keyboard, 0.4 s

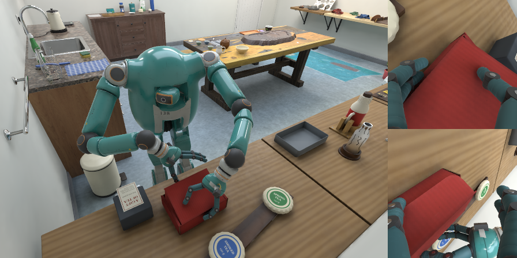R 2 679 588, 71 70 2, 68 -69 26, 126, tips 0 -80 143, 12 73 147, -12 73 147. L 26 717 438, -56 73 -39, -83 -46 33, 77, tips 0 47 146, 12 -44 146, -12 -52 146. Base. Camera 797, 1 62 79, 100 -2 0

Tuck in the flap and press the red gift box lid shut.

R> d19 r11 s12 x7 thumb 0 5 2 L> d1 r1 s1 i1 j1 x40 thumb 0 -21 -3 index 0 15 -2 middle 0 10 0
